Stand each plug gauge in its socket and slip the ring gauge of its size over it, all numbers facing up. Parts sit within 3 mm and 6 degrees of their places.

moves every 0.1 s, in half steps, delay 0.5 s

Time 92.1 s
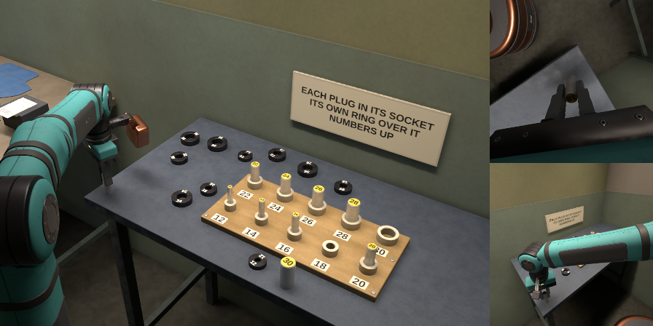C536 R405709510500600500441500581019

R562400472500498500500
R586420461500496500500
R604442454
R620466447500496500500
R628480443500496500500
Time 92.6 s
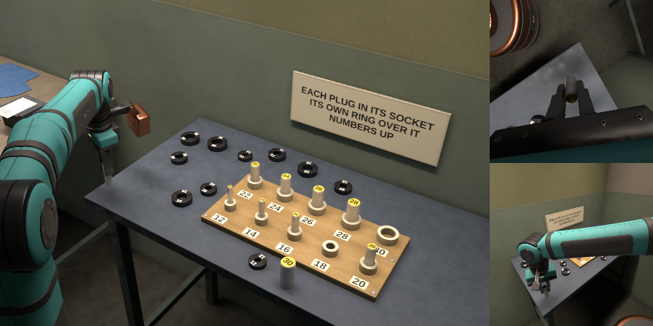C536 R408696508500600500440500580019

R632488441501494498500
R636490439500494497500
R636490439500494497500
R638490440
R636490439498496499500
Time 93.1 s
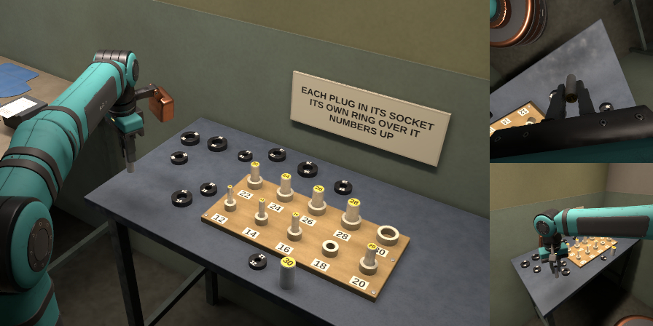C536 R429684499499600500438499579019

R636490439501496498500
R636490439501494498500
R637492442501494498500
R637492442498494499500
R637492442498494499500
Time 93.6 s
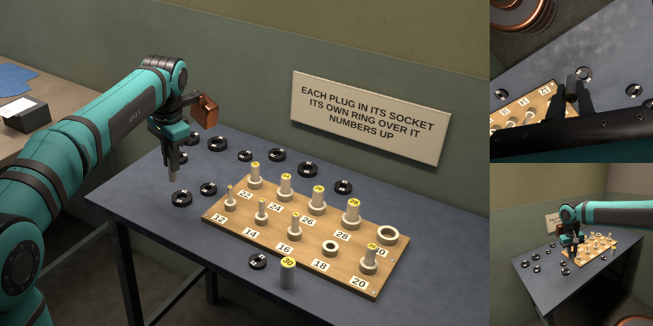C536 R457683487499600500436500577019

R637492442
R636492439500496497500
R636496439500496497500
R635498441500494497500
R636500444498494499500
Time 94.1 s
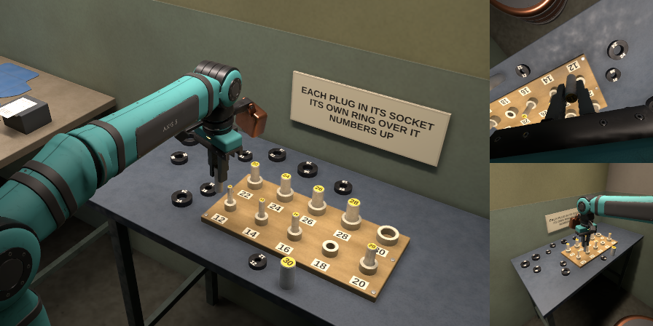C536 R485681476499600500433499574019

R634508442498494499500
R630522444
R620538447500496497500
R606556456500496497500
R588568462
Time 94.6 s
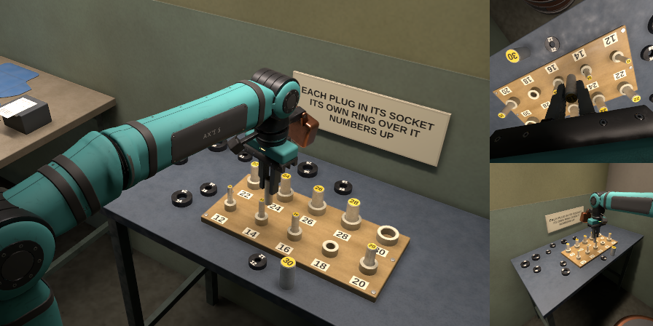C536 R513680463500600501430499572019

R561566474
R539554482500498500500
R517532491
hold
hold
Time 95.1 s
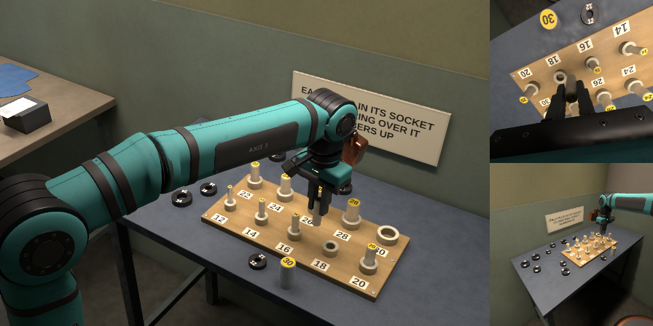C536 R537689453500600500428500569019

hold
hold
hold
R496496502
hold
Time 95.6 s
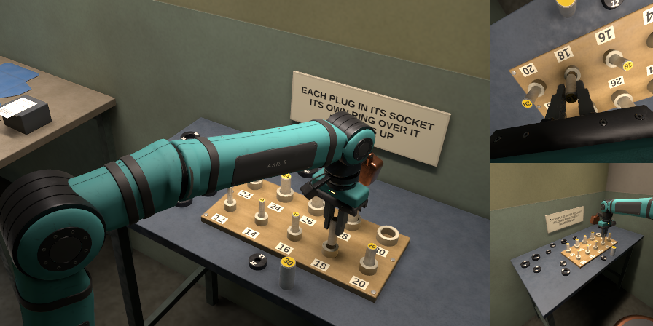C536 R543696451500600500427500569019

hold
R496498499
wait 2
R497496500
hold
R497500500
R496506499
R496512499
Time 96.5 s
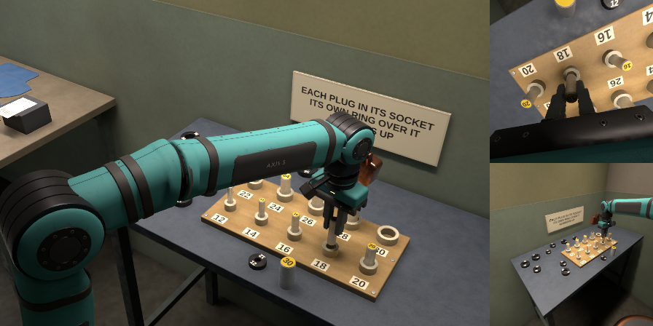C536 R542697451500600500427500569019

R496516499
R496518499
R498522499
R498522499
R498522499
R497516500
R496512499
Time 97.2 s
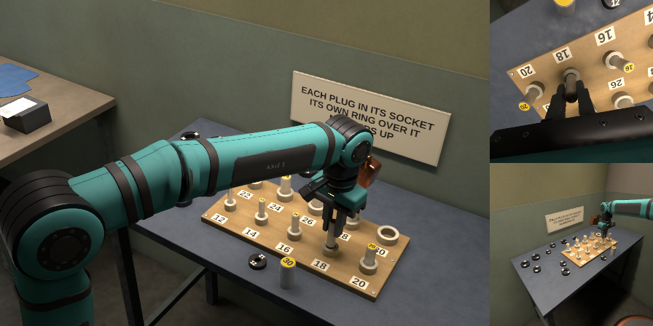C536 R542699451500600500427500569019

hold
hold
hold
R497502500500500500514
hold
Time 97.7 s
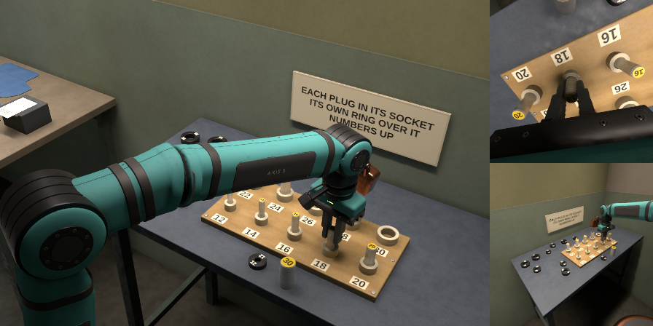C536 R542704451500600500427500569019

hold
hold
hold
hold
R498480499
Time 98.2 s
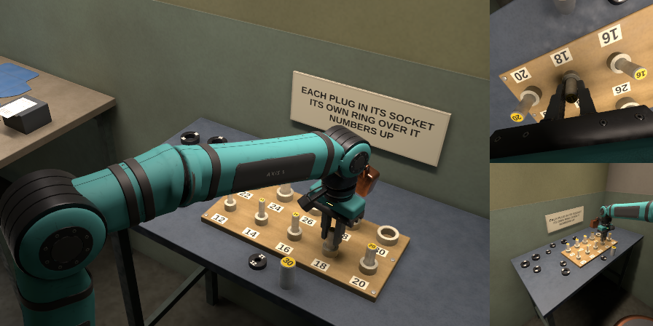C536 R542705451500600500427500569033

R497464498
R492442494
R484430488500498500517
R466434476
R445448460500494500500
R420476440500492500500
R404498425500490500500
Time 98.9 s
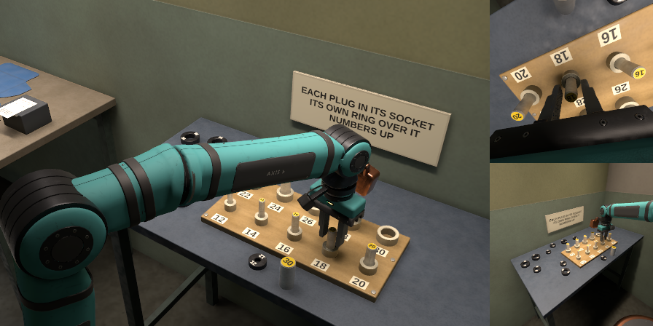C536 R542702451500600500427500569033

R401518422500492500500
R410530430500492500500
R433534450
R456530465
R476520482
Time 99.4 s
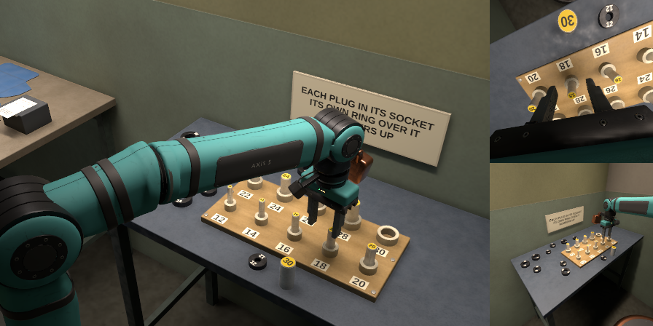C536 R533692444500600500425500566050

hold
hold
R498498499500498500500
hold
hold
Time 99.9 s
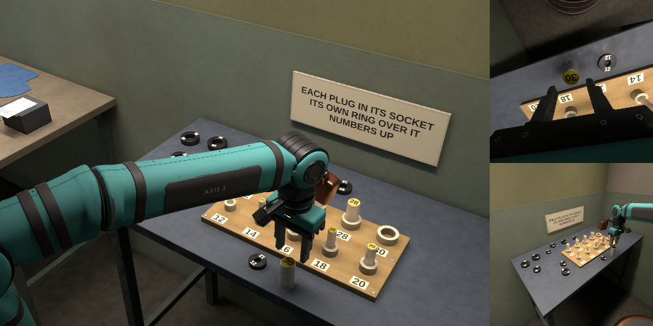C536 R518698433500600500422500563050

hold
R498512499
R500528500
R500546500
R499552502500500500495
